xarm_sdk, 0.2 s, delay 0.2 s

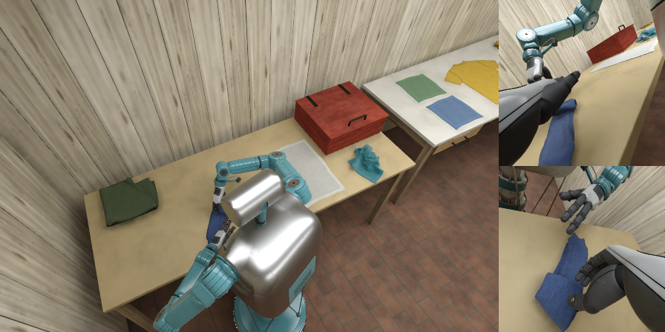R 439 -111 886, 5 -12 -99, -25 96 -13, 26, tips 15 26 124, 21 67 125, 4 67 125. L 283 1 849, -1 -48 -88, -49 77 -41, 29, tips 56 -104 74, 27 -144 96, 4 -153 102. Base. Camera -281 397 2299, 43 -44 -78, -75 -66 -4
right.set_servo_cartesian([439.0, -110.9, 886.2, -172.7, 1.0, -165.1])
right.set_gripper_position(226)
right.move_thumb(14.9, 26.4, 124.3)
right.move_index(20.7, 66.9, 125.1)
right.move_middle(3.8, 67.0, 125.2)
left.set_servo_cartesian([283.2, 1.5, 849.3, -155.0, -14.1, -153.7])
left.set_gripper_position(261)
left.move_thumb(55.6, -103.9, 74.4)
left.move_index(26.8, -143.8, 96.4)
left.move_middle(3.9, -153.0, 102.4)
base.move(0.0, 0.0, 0.0)

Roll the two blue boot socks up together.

right.set_servo_cartesian([448.7, -130.2, 887.3, -184.2, 0.3, -167.8])
right.set_gripper_position(228)
right.move_thumb(15.0, 25.9, 124.3)
right.move_index(20.6, 66.7, 125.1)
right.move_middle(3.8, 67.5, 125.5)
left.set_servo_cartesian([283.1, 1.4, 849.3, -155.0, -14.1, -153.7])
left.set_gripper_position(260)
left.move_thumb(54.7, -103.9, 74.4)
left.move_middle(3.7, -153.4, 101.9)
base.move(-0.1, 0.1, 0.0)
